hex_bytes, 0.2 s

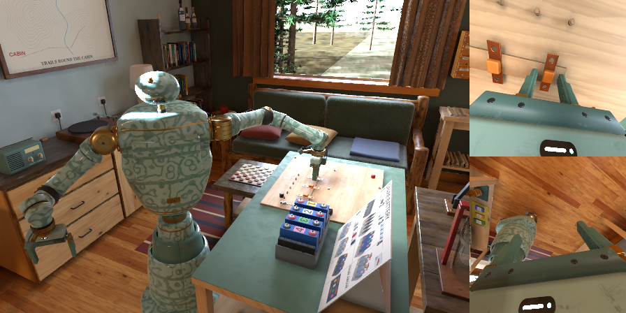R -642 753 851, -3 100 9, -96 0 -26, 110. L 401 767 1431, -1 100 -1, 43 1 90, 40. Base. Camera 802, -1 41 91, 100 2 0

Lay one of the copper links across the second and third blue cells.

8008008008008008000008008008088008017F3A36800800800
